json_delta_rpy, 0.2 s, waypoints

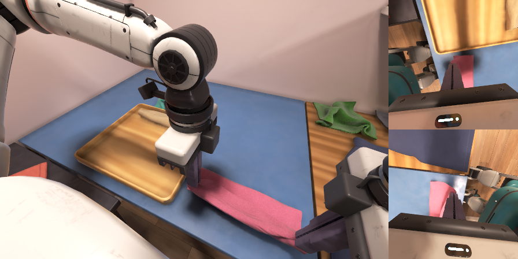R 301 -73 85, 0 9 -100, -100 -9 -1, 2. L 303 147 75, 0 -3 -100, 99 10 0, 2. Base. Head 32 42. Camera 141 44 397, 63 39 -67, 53 -85 0

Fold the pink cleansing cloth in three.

{"right": {"position": {"x": -1.9, "y": 0.2, "z": -2.4}, "rotation": {"roll": 0.0, "pitch": 0.1, "yaw": 0.0}, "grip": 0.02}, "left": {"position": {"x": -1.8, "y": 0.3, "z": -2.1}}, "head": {"pan": 0.2, "tilt": 0.0}}
